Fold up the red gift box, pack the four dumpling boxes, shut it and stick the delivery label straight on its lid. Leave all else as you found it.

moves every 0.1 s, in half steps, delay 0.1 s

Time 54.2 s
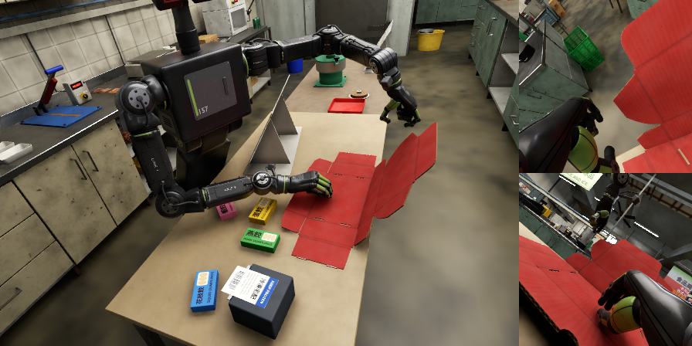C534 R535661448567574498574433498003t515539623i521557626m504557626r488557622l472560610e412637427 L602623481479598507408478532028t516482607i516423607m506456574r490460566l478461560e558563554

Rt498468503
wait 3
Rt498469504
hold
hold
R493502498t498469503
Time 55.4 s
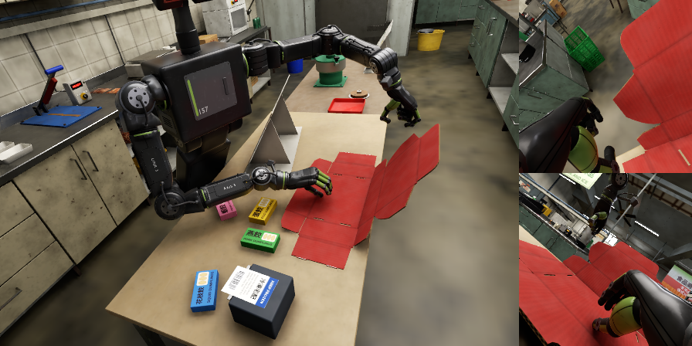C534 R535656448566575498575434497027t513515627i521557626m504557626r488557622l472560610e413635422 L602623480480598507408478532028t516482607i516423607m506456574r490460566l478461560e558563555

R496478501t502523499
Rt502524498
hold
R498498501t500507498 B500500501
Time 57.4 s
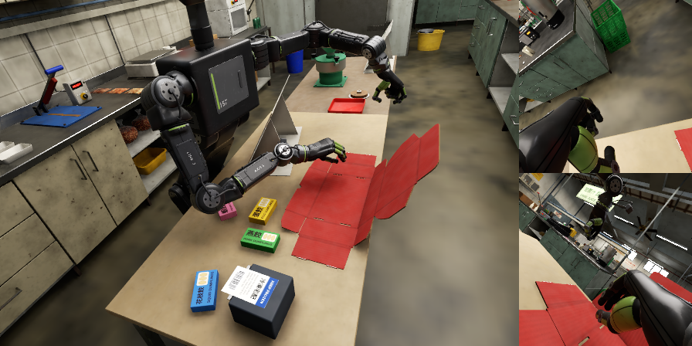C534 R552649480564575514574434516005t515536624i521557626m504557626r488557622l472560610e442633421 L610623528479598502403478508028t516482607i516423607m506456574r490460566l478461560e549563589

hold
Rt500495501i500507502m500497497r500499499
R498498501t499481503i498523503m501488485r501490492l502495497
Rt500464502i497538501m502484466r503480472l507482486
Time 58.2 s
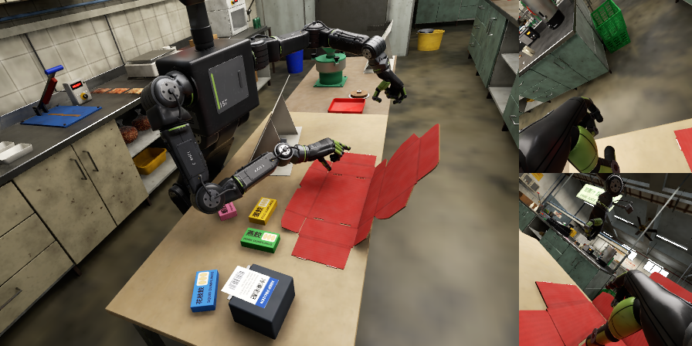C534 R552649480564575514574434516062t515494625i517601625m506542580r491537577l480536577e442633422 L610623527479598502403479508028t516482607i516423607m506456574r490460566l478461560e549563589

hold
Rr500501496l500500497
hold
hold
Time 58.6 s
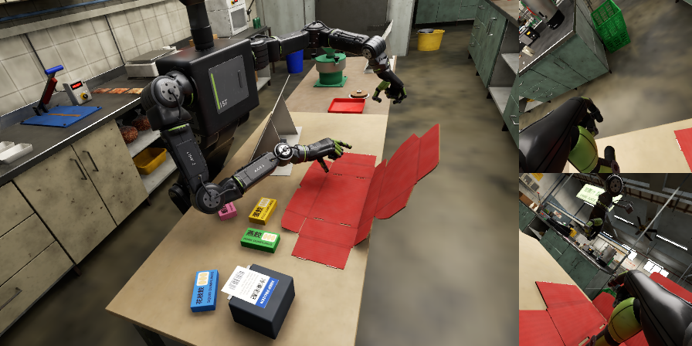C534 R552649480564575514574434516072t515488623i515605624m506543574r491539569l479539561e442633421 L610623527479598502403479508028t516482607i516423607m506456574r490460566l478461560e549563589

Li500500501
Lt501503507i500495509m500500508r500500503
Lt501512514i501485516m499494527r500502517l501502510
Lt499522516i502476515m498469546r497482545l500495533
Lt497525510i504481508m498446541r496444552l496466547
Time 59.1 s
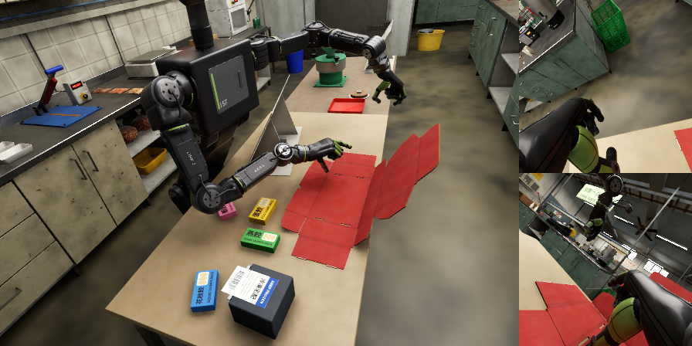C534 R552649480564575514574434516072t515488623i515605624m506543574r490540566l479539560e442633421 L610623527479598502403479508035t517486614i516417617m506457584r490461571l479462562e549563589

Lt499518503i503491502m499450523r496438537l491436532
Lt499508500i503495499r500451510l492443511
Lt500503499i502497499m500484500r501479498l497467495
Lr501491498l500488494
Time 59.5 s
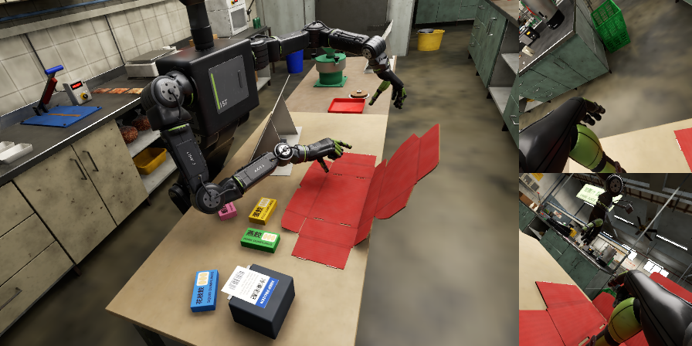C534 R552649480564575514574434516072t515488623i515605624m506543574r490540566l479539560e442633421 L610623527479598502403478508094t515510624i519397625m504405626r486407624l473417610e549563589

Ll501495497
hold
hold
hold
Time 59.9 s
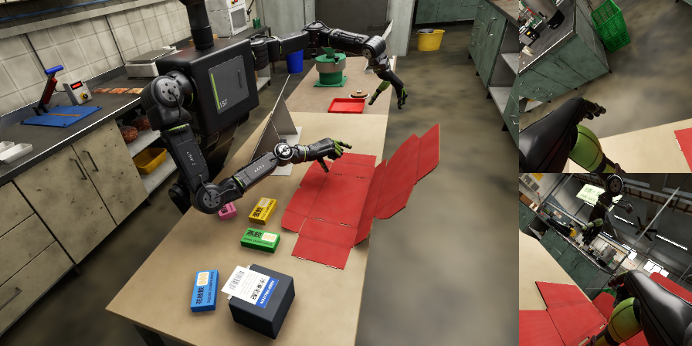C534 R552649480564575514574434516072t515488623i515605624m506543574r490540566l479539560e442633421 L610623527479598502403479508096t515512623i521398625m504394626r487393622l472396602e549563589

hold
R483498488501506504500t500505501i500496501 L478506474499516498500t500496501i500501500m500502500r500502500l500501501
R469496476500514510500t500516501i500482498 L460516450496532498500t500490502i500510500m500511500r500512500l501508505
R463496471501516512500t500516500i500482497 L451520439495538496500m500511500
R463498471501516512500t500513496i500485491 L453518438495538496500t500492501i500507499m500511500r500511500l501507504
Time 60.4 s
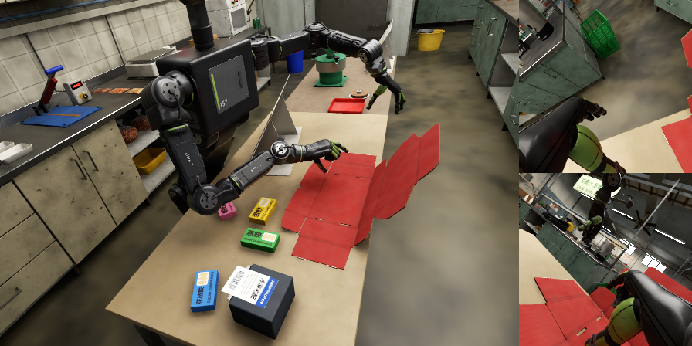C534 R549649477562578511577437512062t515494624i515599625m506543574r490540566l479539560e440633421 L606625522480598503404479520094t515508624i521402626m504397626r487397622l472398603e549563589

R465498471503516513500t500510490i501487485 L454518440495538496500i500501499m500505500r500504500l500505502
R465498471503516513500t501511484 L454520440495538496500t500497500i500501500m500504500r500503500l500501501
R465498471501516512500t501510486i500497492e483500491 L452520441495538496500t500497500l500502501
R465500474501516512500t500504492i500499498 L452520441495538496500t500499500i500502500m500501500
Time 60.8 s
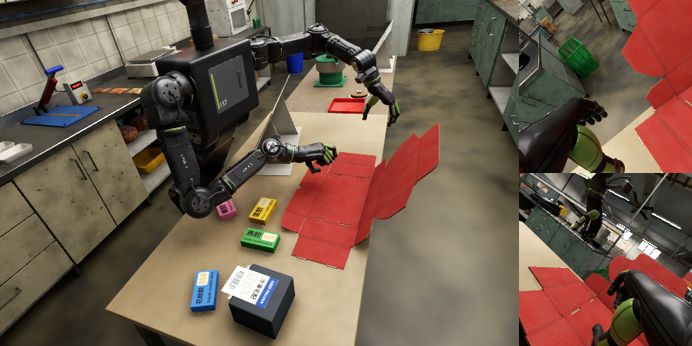C534 R540649470554584505584445500031t516513612i516576609m506543574r490540566l479539560e434634419 L595630507484599505415484550077t515500625i521409625m504408625r487408622l473408608e551565586

R465500474501516512500t499501498i500499499 L452520441495538496500t500491501i500506501m500502500
R463500475500514513500t500504499i501494499m500500498r500500499l500500498 L454520440495538496500t500498500i500501500m500501500e518504471
R462502474500514513500t500501499i500499500m500501500r499500500l500500499 L454518440495538496500t500492500i500503500m500503500
R462504474501516512500i500501500 L454518440495538496500t500502500i500499500m500500499
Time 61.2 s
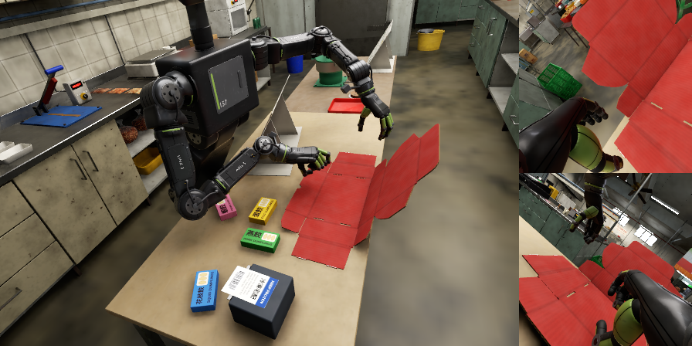C534 R532650464547588500588453490026t516518607i517574607m506543573r490540565l479539559e430634418 L586635494489599506433488573069t515495625i521412626m504410626r487408622l473407608e554567581

R463506475503516513500t500499500m500500501r500500501l500500501 L452520441495536496500t500503500i500497500m500499500
R463504478501516512500 L452518441495536496500t500504499
R463506478501516512500 L453518442495538496500
R462506476501516512500e486502501 L453520442495538496500
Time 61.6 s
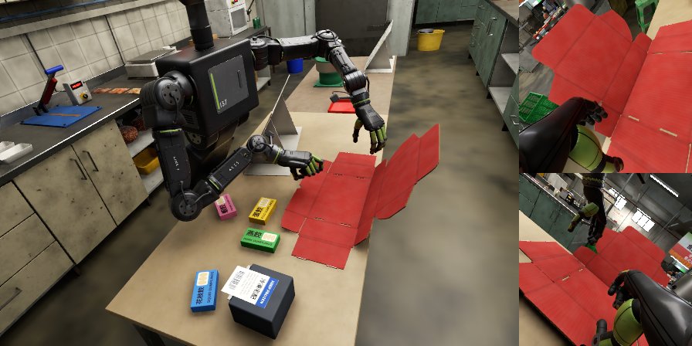C534 R524651459538592496590462479027t516517607i516576607m506543574r490540566l478539560e425635419 L576639481493600505456492589072t515497625i521409626m504409625r487408622l473407608e558569574

R460508478500516513500 L452520441495538496500e518512451
R461508479500516513500 L454518440495538496500e518506448
R463506478503516513500 L455518441495538496500
R463506478503516513500 L453520442495538496500
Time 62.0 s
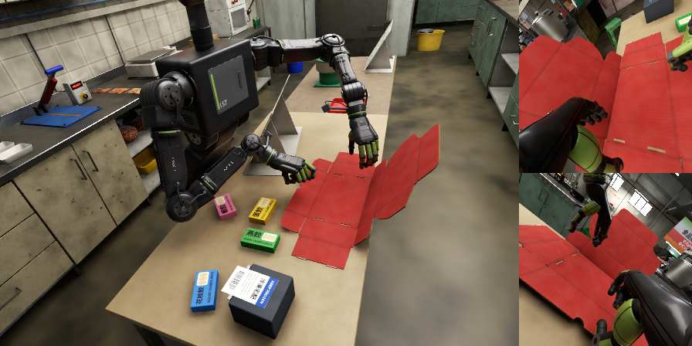C534 R516653454529596493590471468027t516517607i516576607m506543574r490540566l478539560e421635420 L567644468497600503483497598073t515497624i521409626m504409625r487408622l473407608e562572563

R462506476501516512500 L452520441495536496500
R464508480501514512500 L456518446495534496500
R477504487500508507500 L472508466498522497500
L489502488
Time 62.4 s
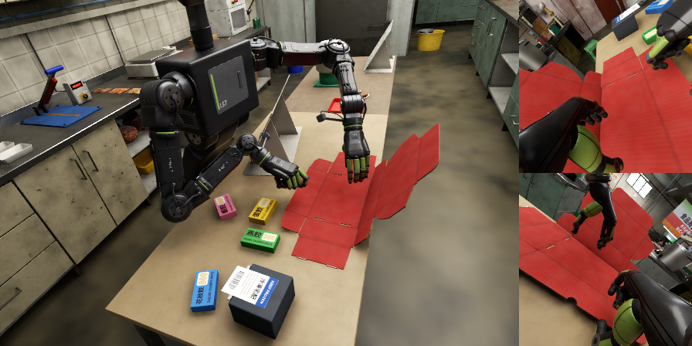C534 R508655449519598492588479458027t516517607i516576607m506543574r490540566l478539560e417636421 L558649456500600500509500600073t515497624i521409626m504409625r487408622l473407608e565576551

L497498500
hold
R498498501
hold
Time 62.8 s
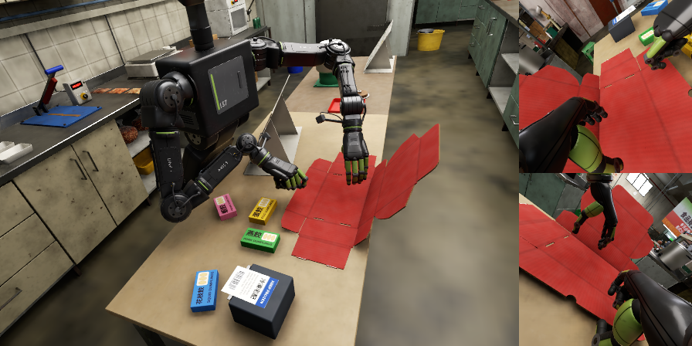C534 R508655449519598491588479458027t516517607i516576607m506543574r490540566l478539560e416636421 L558649455500600500510500599073t515497624i521409626m504409625r487408622l473407608e565576550

R499504498 L499512496
R502514499 L500536487
R502522499 L501550484
R502524499 L500548487
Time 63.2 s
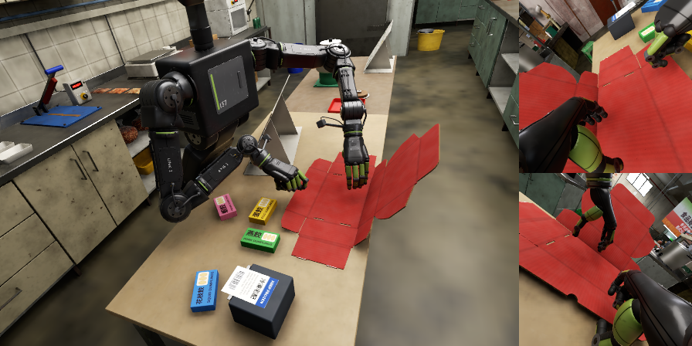C534 R508657449519598491588479458027t516517607i516576607m506543574r490540566l478539560e416636421 L558653454500600500510500599073t515497624i521409626m504409625r487408622l473407608e565578548

R502524499e498496497 L501538492e497516482
R502524499e499496496 L498528497e497510487
R502524499e497498500 L497520500
R502524499e496500501 L497522502500500500500
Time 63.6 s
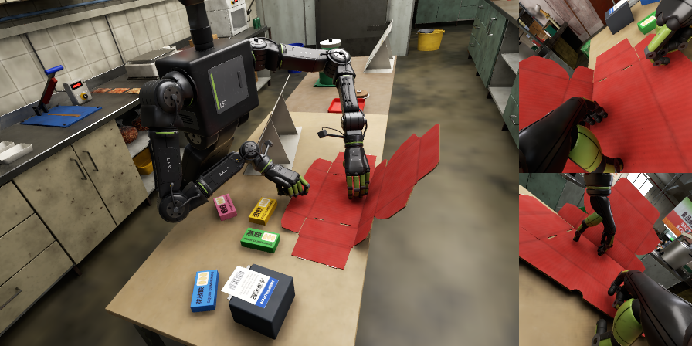C534 R509662448519598491588479458027t516517607i516576607m506543574r490540566l478539560e415635421 L558661452500600500510500599072t515497624i521409626m504410625r487408622l473407608e564582544

R508518494e503500500 L498526504
R519508488e513500497 Lm500497501
R525502486499500498500e516500498 Lm500496501
R526500488496500495500e512500499 Lt500499501i500498499m500495501
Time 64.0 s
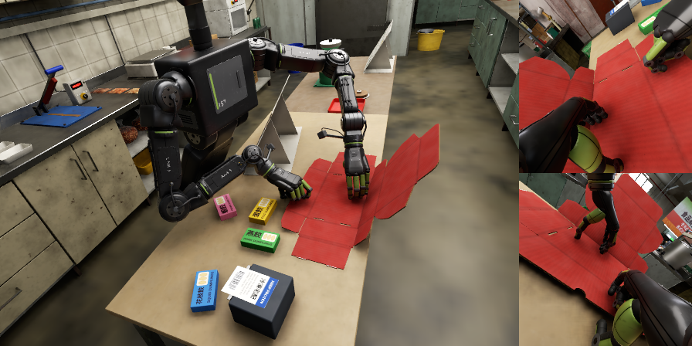C534 R512666447519598491588479458027t516518607i516576607m506543574r490540566l478539560e416635421 L558662451501600498510502599072t515498624i521410626m504412625r487408622l473407608e564583543

R518492491494500489500e502500499 L498526507
R511478494491500482500e490500500 Lm500494501
R506466495490500477500e484500499 Lt499498501m499493501
R509462496490500477500e487498500 Li500501500m499492501
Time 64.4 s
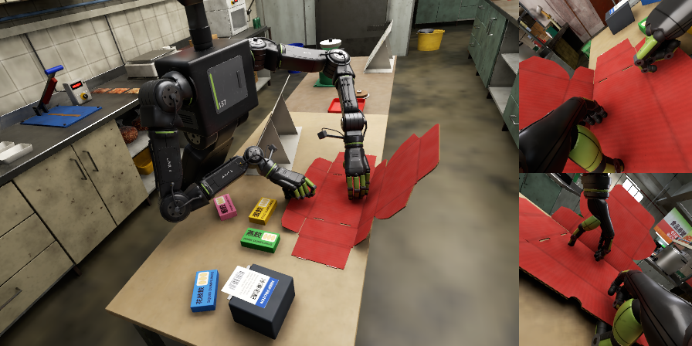C534 R515663445529595486585468459028t516517607i516576607m506543574r490540566l478539560e416635420 L558662451501600499510501599073t515499624i521409625m504413624r487408622l473407608e564582543

R514460495490500480500e496498498 Lm499491501
R520460490492500483500t500501499 Lt499497500m499491501
R527462487497500490500 Lm500490502
R537464482 Li500500501
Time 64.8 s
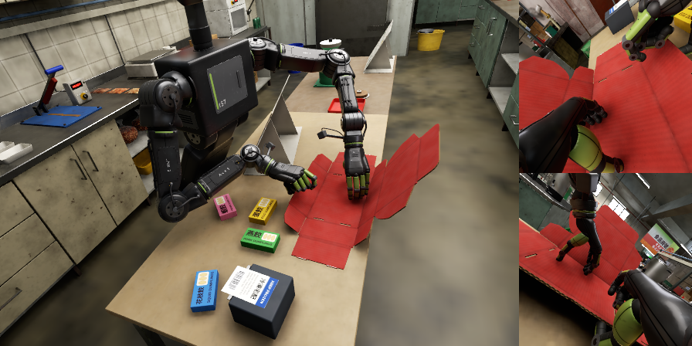C534 R519655444541589480580454462028t516516607i516576607m506543574r490540566l478539560e415635420 L558662451501600500510500600072t515498625i521409625m504412624r487408622l473407608e564582543

R544472479502500503500 Lm500489502
R549480475503500508500t500502498
R553492474506500511500 Li500501500m500489501
R555502473506500511500 Lm500489501
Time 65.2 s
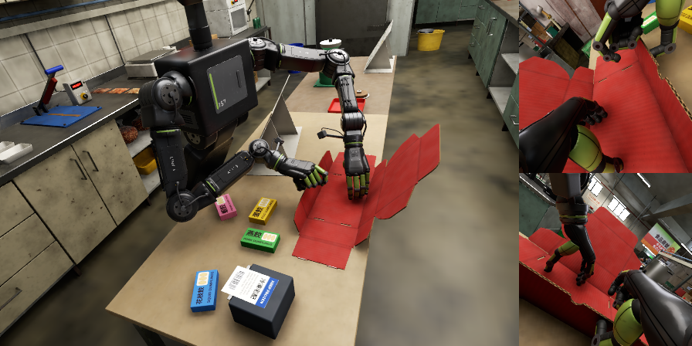C534 R527650440539590481581457461028t516517607i516576607m506543574r490540566l478539560e423634418 L558661451501600499510501600072t515497624i521409626m504411625r487408622l473407608e564582543

R552512473504500509500t500502499e550490490 Lm500488501
R549520475504500509500e544490489
R543528477506500511500t500501499
R537532479506500511500 Li500501500
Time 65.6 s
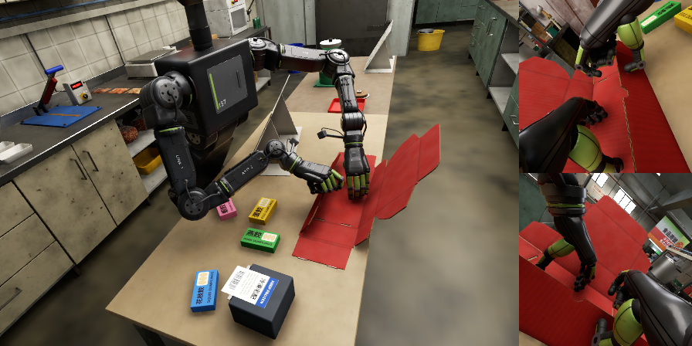C534 R537653435533593485584464460026t516518606i516576607m506543574r490540566l478539560e433633416 L558661451501600499510501600072t515497624i521409625m504410625r487408622l473407608e564582543

R526528485504500509500 Lm500488502
R514518492
Rt501499500 Lt499500500
Lm501492501
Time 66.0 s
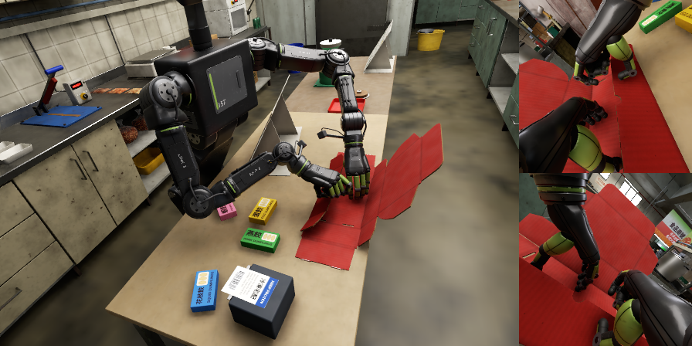C534 R541656433529595487586469459026t515519606i516576607m506543574r490540566l478539560e438632416 L559661451501600499509501600072t515495625i521410625m503407625r487408622l473407608e564583543

R496502501500502500500t502498501 Lt500501500i500499500
R476484508498502497500 Lm502493501
R462466516 Lt500501500m502494501
R455454520501500502500
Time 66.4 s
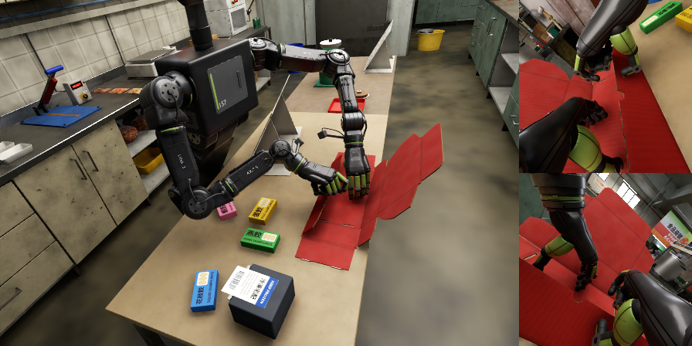C534 R538653435530594485585467459027t516518606i516576607m506543574r490540566l478539560e436632417 L559661451501600498509502600073t515496624i521409625m504407626r487408622l473407608e564583543

R459448519503500508500t501499500e501496494 Lt499501500
R467444515507500515500e522492493 Lm501494501
R477454510507498515500 Lm500495501
R489478506t499501500
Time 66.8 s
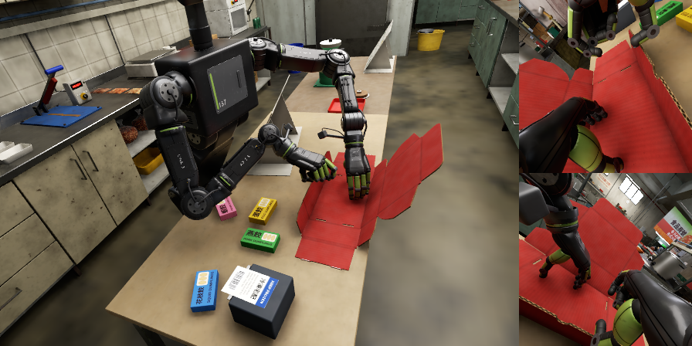C534 R530641438524596488587473458028t517517607i516576607m506543574r490540566l478539560e436632416 L559661451501600498509502600073t516497624i521409625m504408626r487408622l473407608e564583543

Lt498501500
R498500501501500502500 Lm500495501
Lm501496501
hold
hold
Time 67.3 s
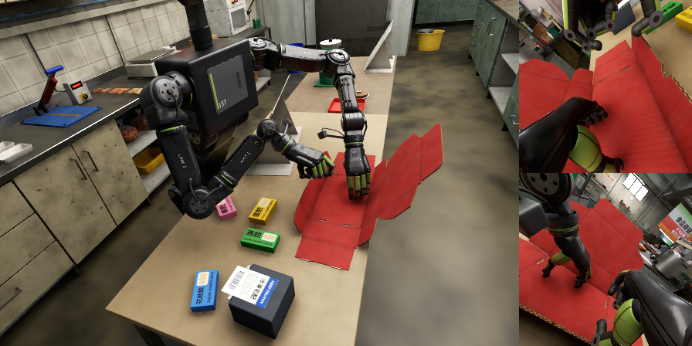C534 R528640439522597490587476458027t516518607i516576607m506543574r490540566l478539560e438631416 L559661451501600498509502600074t515497624i521409625m504408625r487408622l473407608e564583543

R502500499
R503502498 Lm501496501
hold
R502500499 Lm501497501
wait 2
R518504454510500503500
